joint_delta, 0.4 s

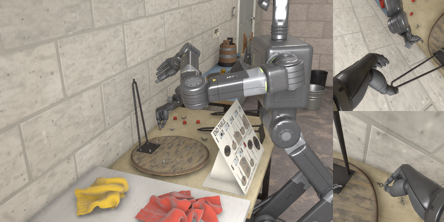R joints 22 44 -37 100 15 -65 74, 505 -302 74, 13 15 -98, 87 -50 4, 0, tips 15 39 124, 17 53 126, 7 43 68, -10 41 60, -21 40 55. L joints 81 6 -75 100 40 -66 -24, 491 -157 373, 82 1 -57, 10 98 16, 81, tips 15 2 124, 21 -95 125, 4 -94 125, -12 -95 122, -28 -96 107. Torso joints 330. Base. Camera 381 1360 818, 5 -93 -37, -100 -4 -4

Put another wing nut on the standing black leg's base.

R562382446553419323559500t501505499i501496498m500500500r500500500l501500501 L500499500499500500500499t500500500i500499500m500501500r500500500l500500500 B500500500
